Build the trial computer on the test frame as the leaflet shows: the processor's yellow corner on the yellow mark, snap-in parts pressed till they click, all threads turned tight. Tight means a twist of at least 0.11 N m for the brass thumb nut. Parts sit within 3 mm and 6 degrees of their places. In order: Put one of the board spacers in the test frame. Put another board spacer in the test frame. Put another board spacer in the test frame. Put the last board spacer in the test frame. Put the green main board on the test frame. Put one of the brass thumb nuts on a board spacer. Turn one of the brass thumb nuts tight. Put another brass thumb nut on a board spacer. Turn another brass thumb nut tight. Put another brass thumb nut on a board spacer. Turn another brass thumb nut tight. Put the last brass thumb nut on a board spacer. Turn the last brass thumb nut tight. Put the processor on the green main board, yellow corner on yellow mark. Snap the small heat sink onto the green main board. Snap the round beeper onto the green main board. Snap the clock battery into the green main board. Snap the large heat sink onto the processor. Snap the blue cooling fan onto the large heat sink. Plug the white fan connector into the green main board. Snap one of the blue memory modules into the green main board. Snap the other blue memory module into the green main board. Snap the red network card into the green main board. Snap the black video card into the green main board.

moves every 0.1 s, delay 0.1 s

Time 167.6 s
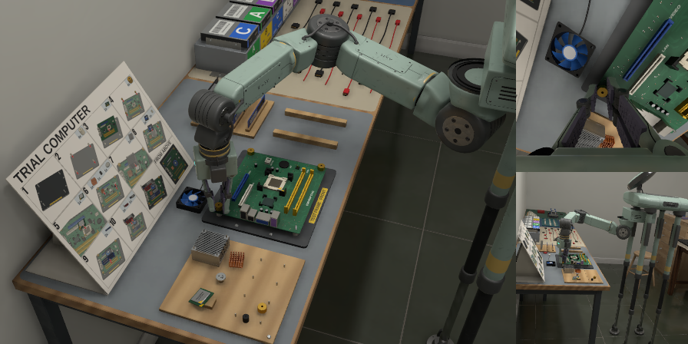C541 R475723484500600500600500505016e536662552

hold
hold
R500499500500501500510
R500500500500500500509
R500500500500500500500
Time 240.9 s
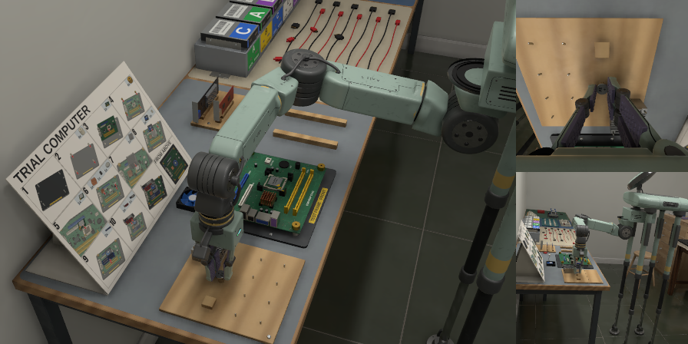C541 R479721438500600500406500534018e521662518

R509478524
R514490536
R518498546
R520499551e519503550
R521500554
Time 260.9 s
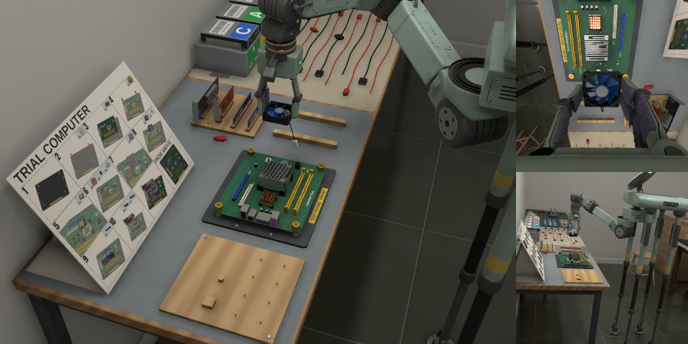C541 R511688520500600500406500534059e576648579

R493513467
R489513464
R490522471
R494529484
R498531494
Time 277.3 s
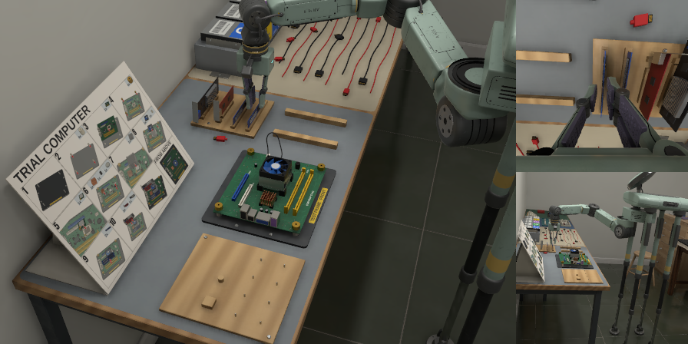C541 R496718576500600500405500533017e586654585

R500500500500500500500
hold
hold
R499505499
R499509500
R499512500
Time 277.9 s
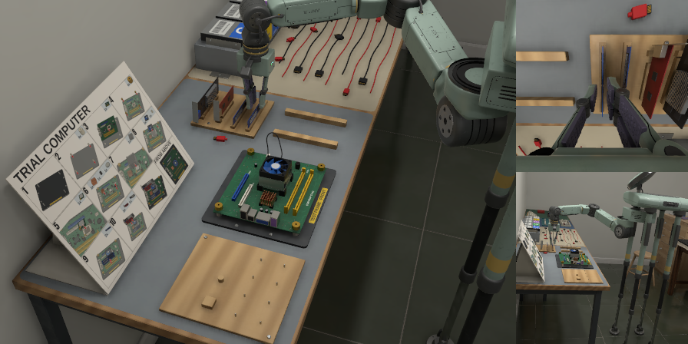C541 R496718576500600500406500534017e586654585

R500510500500499501500
R500506500
hold
hold
R500500500499500500484
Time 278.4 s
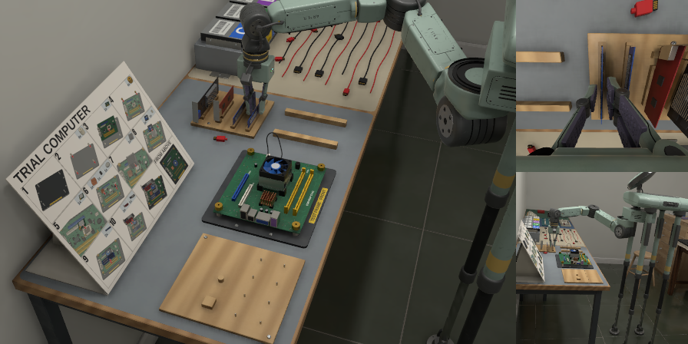C541 R496723576500600500406500533017e586656585

hold
hold
hold
hold
hold
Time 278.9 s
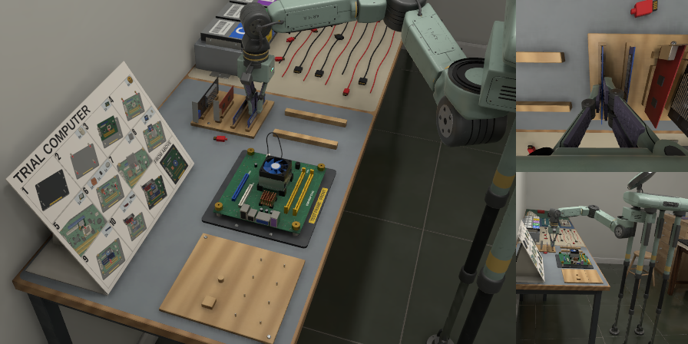C541 R496723576500600499406500533004e586657585

hold
hold
hold
hold
R500495500
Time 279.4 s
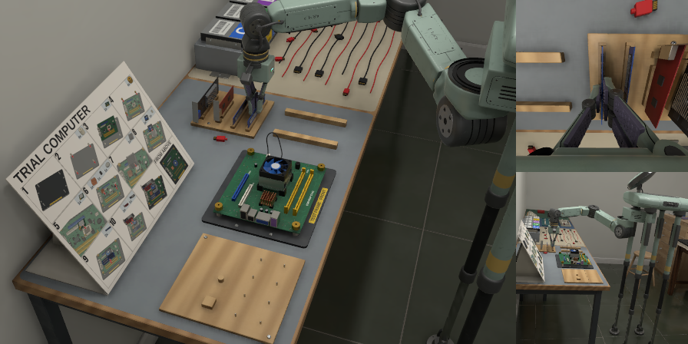C541 R496723576500600499406500533003e586657585

R500489500
R500478499
R500469498
R502463492
R505462484
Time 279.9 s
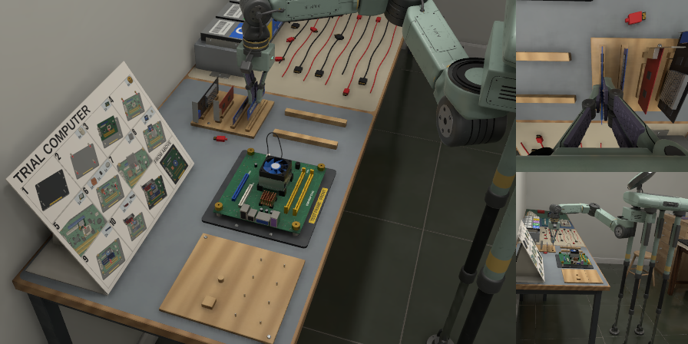C541 R496710575499600499406500533003e586651584

R508462473e502483494
R510464465e501489496
R512472459500500499500e501490496
R513481457e500488495
R513491455e499492496
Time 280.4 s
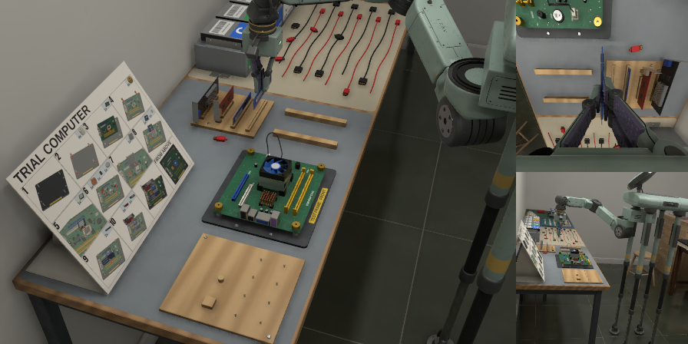C541 R501694556500600500406500533003e588643581

R513497455e494506501
R513500455e491508501
R513501456e490502498
R513501455
R513500456500501500500
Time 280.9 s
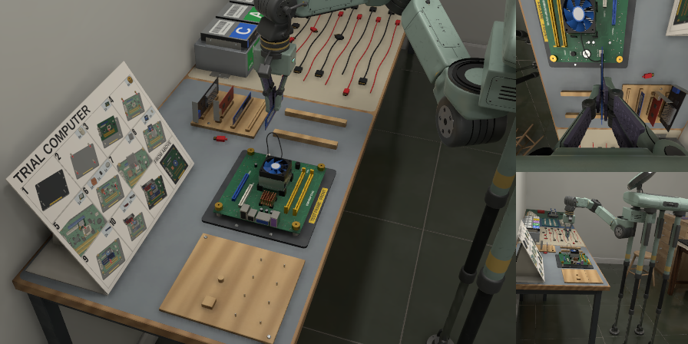C541 R508693532500600500406500533003e584643580

R513500455e481504495
R513500456e477507494
R513500455
R513500456
R512502460e475505490
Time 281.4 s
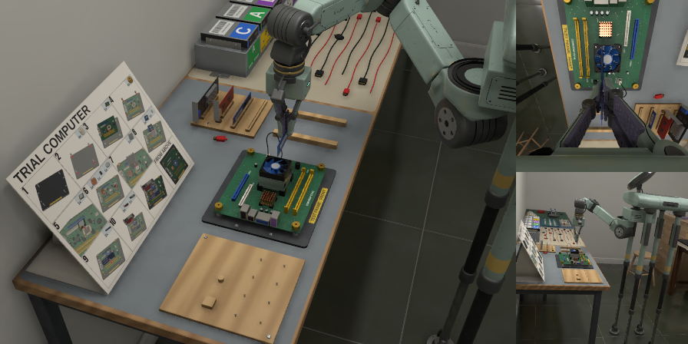C541 R515693509500600501406499534003e574642576

R510506466e473512491
R506513476
R504519484
R502526492
R501530498
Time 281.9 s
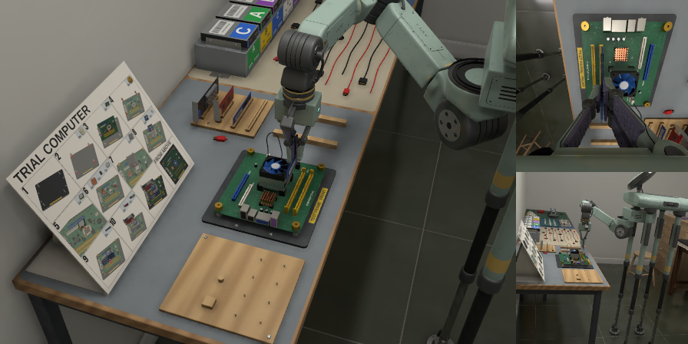C541 R518699497500600500406500534003e566646573

R500530500
R500526501
R500517500500500500500
R501511500
R500505500
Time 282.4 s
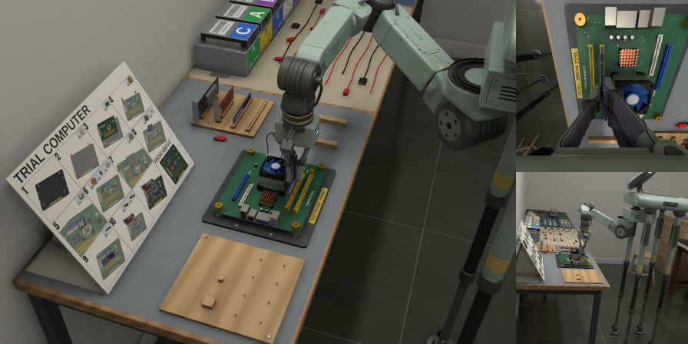C541 R518713497500600500406500534003e564652575

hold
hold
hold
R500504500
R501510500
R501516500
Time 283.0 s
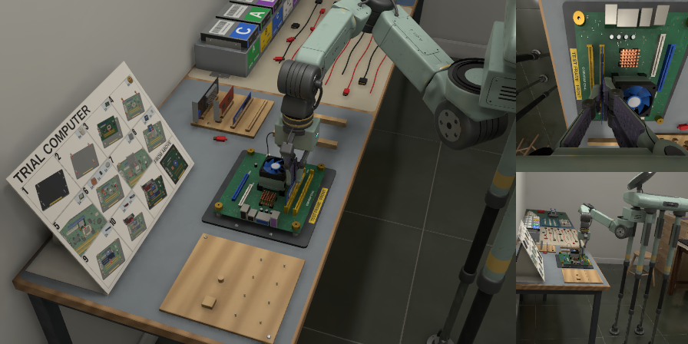C541 R518715497500600500406500534003e564652575

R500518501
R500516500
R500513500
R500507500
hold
